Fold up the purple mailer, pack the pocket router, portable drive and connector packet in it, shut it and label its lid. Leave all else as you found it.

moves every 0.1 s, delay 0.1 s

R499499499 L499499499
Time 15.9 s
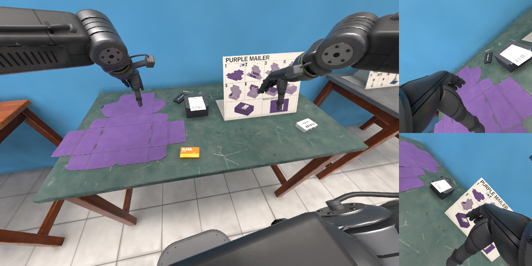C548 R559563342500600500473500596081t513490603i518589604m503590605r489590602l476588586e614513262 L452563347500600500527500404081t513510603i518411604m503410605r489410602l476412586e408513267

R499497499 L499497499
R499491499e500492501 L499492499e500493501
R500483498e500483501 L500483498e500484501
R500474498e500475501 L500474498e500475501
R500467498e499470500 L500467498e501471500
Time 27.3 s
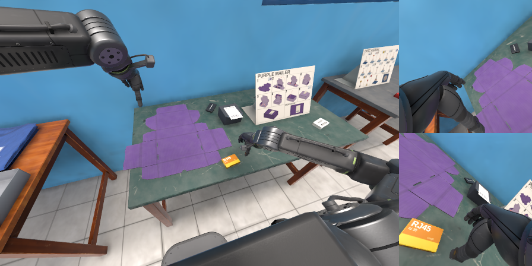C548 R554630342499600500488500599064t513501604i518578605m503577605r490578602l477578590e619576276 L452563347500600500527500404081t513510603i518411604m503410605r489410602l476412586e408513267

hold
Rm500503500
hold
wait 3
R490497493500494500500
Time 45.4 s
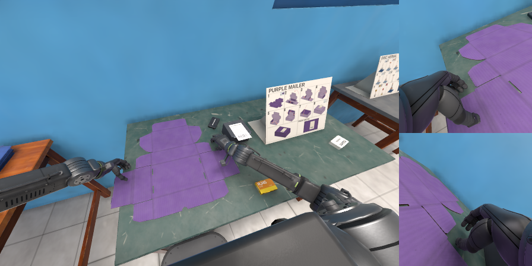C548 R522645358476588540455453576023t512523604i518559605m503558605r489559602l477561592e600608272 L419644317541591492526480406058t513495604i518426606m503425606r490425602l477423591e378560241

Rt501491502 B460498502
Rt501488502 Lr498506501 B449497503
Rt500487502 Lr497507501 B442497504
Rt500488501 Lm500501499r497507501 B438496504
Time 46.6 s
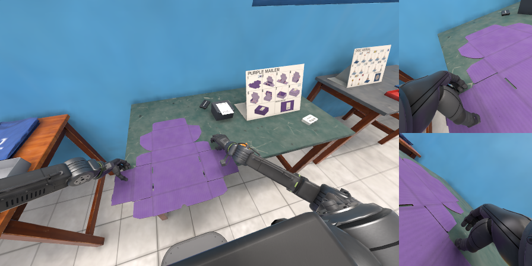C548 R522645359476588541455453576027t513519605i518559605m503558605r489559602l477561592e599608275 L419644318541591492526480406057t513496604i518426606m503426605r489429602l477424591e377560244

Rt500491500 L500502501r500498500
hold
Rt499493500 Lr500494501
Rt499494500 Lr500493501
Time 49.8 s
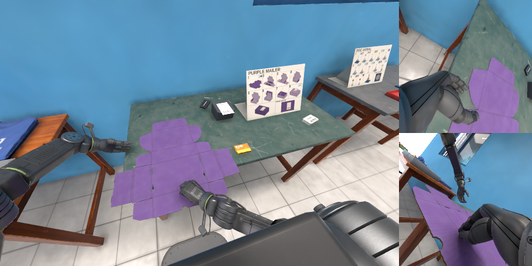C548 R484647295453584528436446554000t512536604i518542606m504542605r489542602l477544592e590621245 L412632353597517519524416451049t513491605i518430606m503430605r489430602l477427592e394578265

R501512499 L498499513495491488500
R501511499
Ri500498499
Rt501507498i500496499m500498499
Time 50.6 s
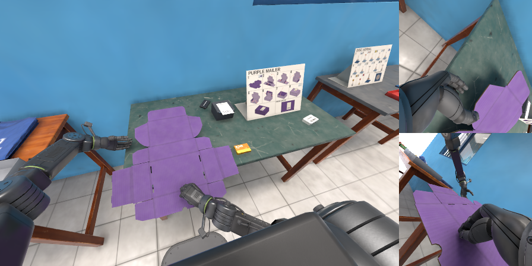C548 R484651295453584528435446554000t512538604i518542606m503541605r489543603l477544592e589621243 L411632357596507526518412456049t513491605i518430606m503430605r489430602l477427592e398582268

Rt503516494i499490496m500496498
Rt502515493 L501499498
Rt501505498i499495499m500498500 L502498498
Rt500499500i499499500m501500500
Rt500498501
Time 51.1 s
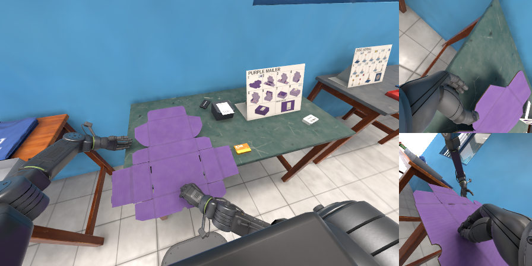C548 R484651295453584528435446554000t511537604i519542606m503542605r489543603l477544592e589621243 L411632357596507526519412456049t513491605i518430606m503430605r489430602l477427592e398582267

Rt501501500
Rt501502499
hold
hold
Rt500504498i500498499m500499499
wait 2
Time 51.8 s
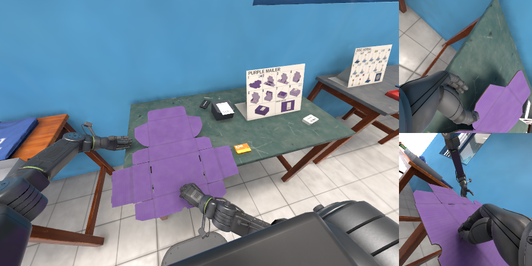C548 R484651295453584528435446554000t511536604i519541605m504542605r489543603l477544592e589621243 L411632357596507526519412456049t513491605i518430606m503430605r489430602l477427592e398582267

Rm500499500
L506499500
L519500503
L531500507t500496500i500504500m500504500r500505500l500503500
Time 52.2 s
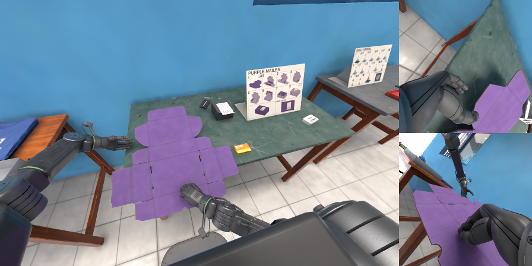C548 R484651295453584528435446554000t511536604i519541605m503542605r489543603l477544592e590621243 L414632357596507526519412456049t513491605i518430606m503430605r489430602l477428592e397582267

L539500509t500495500m500505500l500504500
L539499509i500504500m500505500r500505500
L535499508t500496500i500505500m500505500r500505500l500503500
L528499506t500496500i500505500m500505500r500505500l500503500
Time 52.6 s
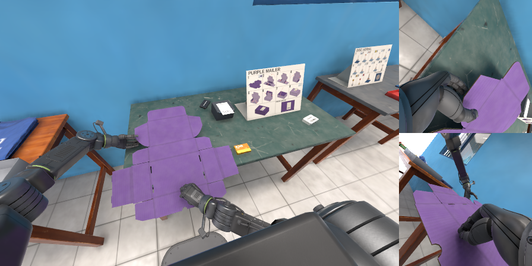C548 R484651295453584528435446554000t511536604i519541605m503542605r489543603l477544592e589621243 L425632360596507526519412456039t513486605i518435606m504435605r489435602l477432592e398583267

Ri500501500 L517499504t500496500i500506500m500505500r500505500l500503500
Lt500496500i500506500m500505500r500505500l500503500
Rt500503498 L503499500t500496500i500506500m500505500r500505500l500503500
Lt500496500i500507500m500505500r500505500l500503500
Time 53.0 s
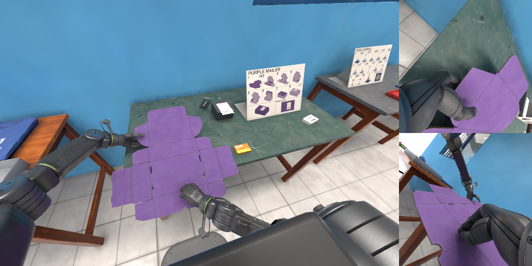C548 R484651295453584528435446554000t511535603i519541605m503542605r489543603l477544592e589621243 L429632361596507526519412456027t513481605i518443606m504442605r489443602l477436592e399583268

Lt500496500i500507500m500505500r500505500l500503500
Rt500504499 Lt499495500i500507500m500505500r500505500l500503500
Lt499495500i500507500m500505500r500505500l500503500
Lt500495500i500507500m500505500r500505500l500504500
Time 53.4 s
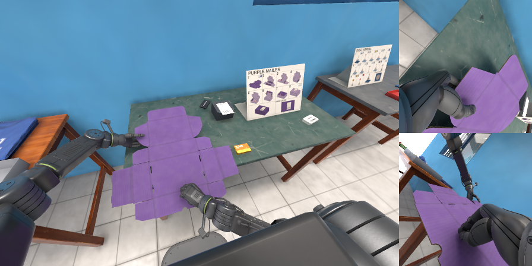C548 R484651295453584528435446554000t511535603i518541605m503541605r489543603l477544592e589621243 L429632361596507526519412456014t512476605i518451606m504448605r489448602l477440592e399583268

Lt500495500i500507500m500505500r500505500l500505500
Lt500495500i500506499m500505500r500505500l500505500
Lt500495500i500505499m500505500r500505500l500506500
Ri501501500 Lt500495500m500505500r500505500l500506500
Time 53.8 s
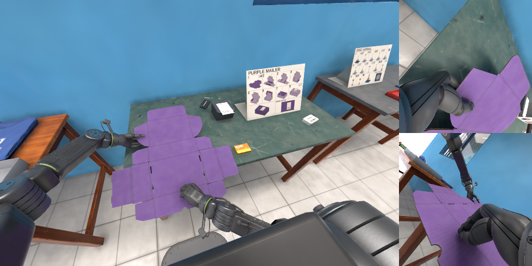C548 R484651295453584528435446554000t511535603i518541605m503541605r489543602l477544592e589621243 L429632361596507526519412456005t513472605i518457606m504453606r489454602l477445592e399583268

Lt500498499m500502499r500505500l500507500
Lt501492497i499506498r500506500l500510500
Lt501486494i499510496m500502498l500510500
R500499500 Lt502482493i499511495
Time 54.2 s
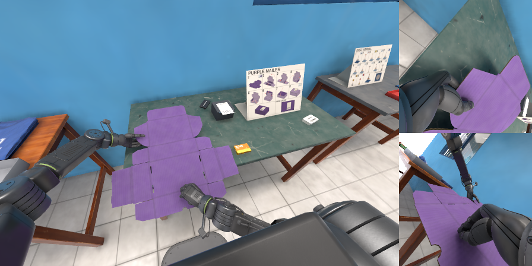C548 R484651295453584528435446554000t511536603i519541605m503541605r489543602l477544592e589621243 L429632361596507526519412456000t513469604i518457606m504456604r489460602l476457592e399583268

R497486504500501501500 Lt502484494i499511495l501504499
R492470510500502503500 Li499513494m500502499r500501500l501502499
R485466517498506507500 Lt501485494r501504498
R478472522497511512500 Ll500501500
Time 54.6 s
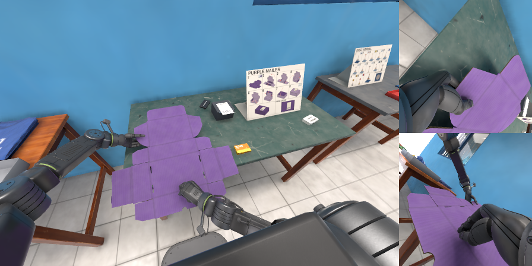C548 R481644297451582528438444555000t511536603i519541605m503541605r489542602l477544592e588622245 L429632361596507526519412456000t515468604i522457606m504458603r489461602l477460591e399583268

R473483526496514517500
R471491528497516518500
R473502531498513515500
R477514533498510511500
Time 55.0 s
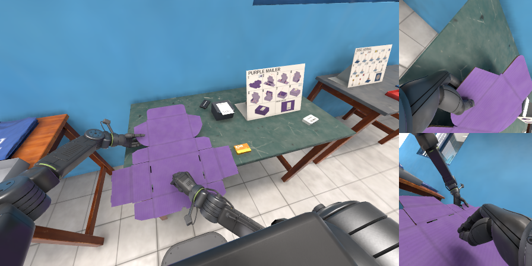C548 R471641308441573534460437566000t511536603i519541605m503541605r489542602l477544592e573628239 L429632361596507526519412456000t515469604i523458605m504458603r489462602l477460592e399583268

R484521528 L502496494506501503500
R492523519 L504490487513502506500i493513494
R497517509 L506482480519503508500
R500513503 L507474476522504509500
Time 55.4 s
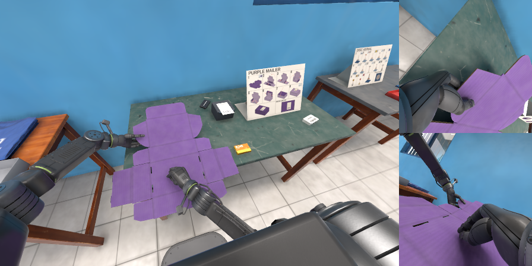C548 R468645314439571536465435568000t511536603i519541605m503542605r490539600l477544592e564630239 L430630359596510525522418447000t515469604i522459605m504458603r489460603l477460592e394582263

L508472474524504509500r502506497l501501500
Rr500503502 L509472473524504509500
Ri500501500 L509473472524504508500t499483494l503502499
L510476470524504508500
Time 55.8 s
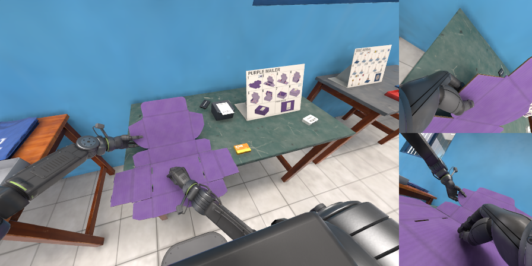C548 R468646315440571536465435568000t511536603i519541605m503542605r490540600l477544592e564630240 L432622351596513525527438427000t514470604i521460605m504458603r489458603l476459593e386581251

Rt500505498i499500500m500499499r499504502 L510479469524504508500i495511495l504503498
Rt501507498i499498499m500498499 L510481468524504508500
Rt501508498 L510485467524504508500
Rr499504502 L511488466524504508500t502482493i499507497r502508496l501501499
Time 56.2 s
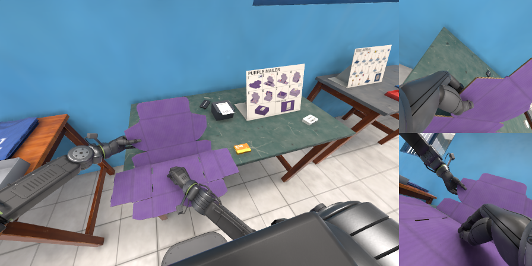C548 R468646315440571536465435568000t511537603i519541605m503542605r490541600l477544592e564630240 L435615341596515525529463412000t511470605i516460605m504458603r489458603l478459592e382584239

Ri499497499m500497499l500496500 L511492465524504507500
Rt502507498i499496499 L511495465524504507500
L511498465524504507500t503482493i500507497m500502499r501508496l500501500
Rt502507498i499495498 L512500465524504507500
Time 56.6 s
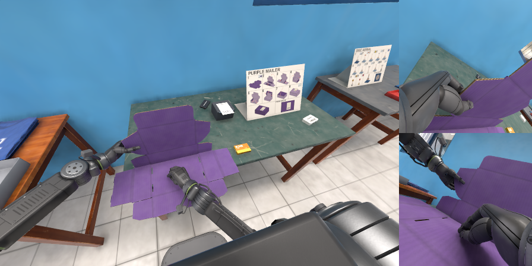C548 R468646315439571536465435568000t511538604i519542605m503542605r489544601l477540592e564630240 L438614330595517525527490404000t511470604i517460605m503458603r490458604l478459592e384593226

L512503465524503507500
Rt502507498 L511507465524501506500
L511511465524500507500t504483493r502510495l501502499
L511513465523499508500e540536460
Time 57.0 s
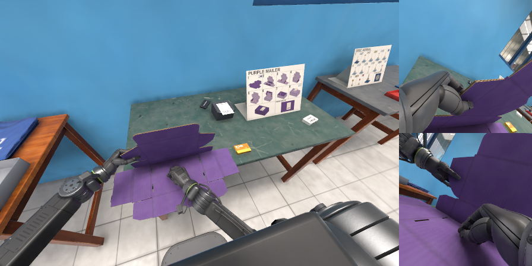C548 R468646315439571536465435568000t511538604i519542606m503542605r489544601l477540592e564630240 L441616318594518529525522406000t511470604i517460605m503458603r489458604l477459592e393605212

L511516466522498510500e541531462
L510518466521497511500t505482493i500506497l500502499e542527464
L510522467521496513500e544525465
L510525468520496513500
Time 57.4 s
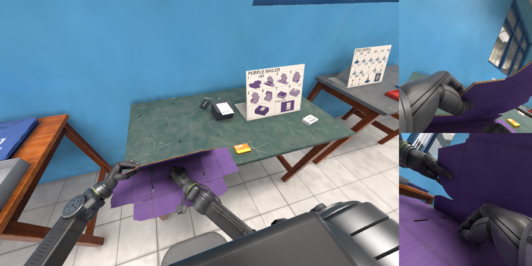C548 R468646315439571536465435568000t511538604i519542606m503542605r489544601l477540592e564630240 L444621308591521536523545414000t511471604i517460604m503458603r488458604l477459592e406615201

L508520476515496511500i499505498r503511494
L504513486
L502506494
Lt505482494i500505498r505514493
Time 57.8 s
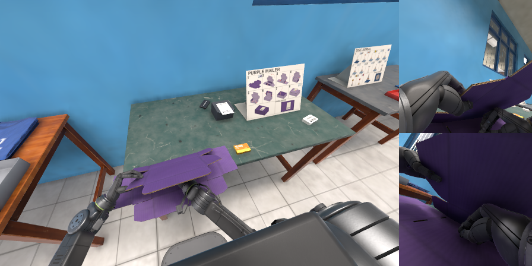C548 R468646315439571536465435568000t511538604i519542606m503542605r489544601l477540592e563630240 L445625303587524542521559422000t511470604i517460605m503457604r487456604l476458592e415619195

hold
hold
L498495508492502496500
L495487518486504491500
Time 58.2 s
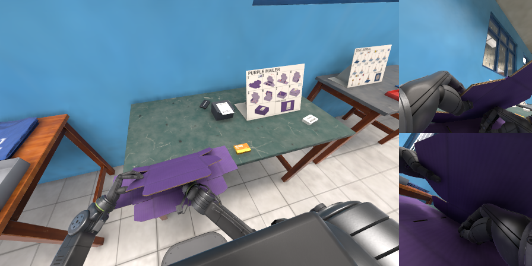C548 R468646315439571536465435568000t511538604i519542606m503543605r489544601l477540592e563630240 L445624304588523541522557421000t511471605i517460605m503458604r487457604l476458592e415619196

L492481527480505488500r505513493
L491479532477504486500r505513493l500501500
L491480535475503487500l499500500
L492482536474502488500l498500500
